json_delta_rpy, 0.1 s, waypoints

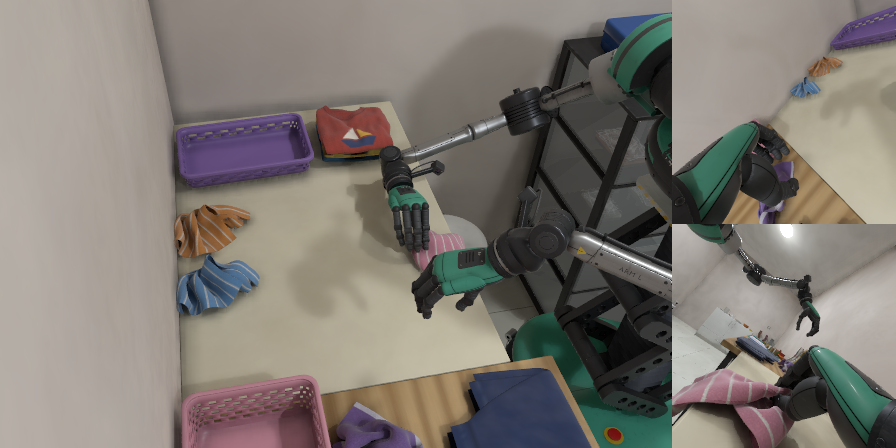R 557 -109 800, 1 75 -66, 2 66 75, 0, tips 15 33 125, 21 48 125, 3 48 126, -12 47 122, -28 49 110. L 625 178 976, 9 -3 -100, -93 35 -9, 36, tips 15 -22 124, 21 -72 125, 4 -72 125, -13 -73 122, -28 -75 109. Base. Camera 926 780 1772, -15 -70 -69, -98 20 0

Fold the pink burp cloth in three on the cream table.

{"right": {"position": {"x": 10.4, "y": 1.6, "z": -6.1}, "rotation": {"roll": -1.9, "pitch": 0.2, "yaw": 0.0}, "thumb": {"thumb_x": 0.6, "thumb_y": 14.0, "thumb_z": -4.2}, "index": {"index_x": -1.2, "index_y": -7.3, "index_z": -2.6}, "middle": {"middle_x": 0.6, "middle_y": -4.2, "middle_z": -2.2}, "ring": {"ring_x": 0.0, "ring_y": 0.6, "ring_z": -0.1}, "little": {"little_x": 0.1, "little_y": 0.0, "little_z": 0.0}}, "left": {"position": {"x": 0.1, "y": 0.1, "z": -0.1}, "thumb": {"thumb_x": 0.1, "thumb_y": -0.3, "thumb_z": 0.1}, "index": {"index_x": 0.2, "index_y": 0.7, "index_z": 0.0}, "middle": {"middle_x": 0.0, "middle_y": -0.5, "middle_z": 0.1}, "ring": {"ring_x": 0.0, "ring_y": -0.8, "ring_z": 0.0}, "little": {"little_x": 0.1, "little_y": -0.2, "little_z": 0.0}}, "base": {"forward": -0.4, "left": 0.0, "turn_left": 0.0}}
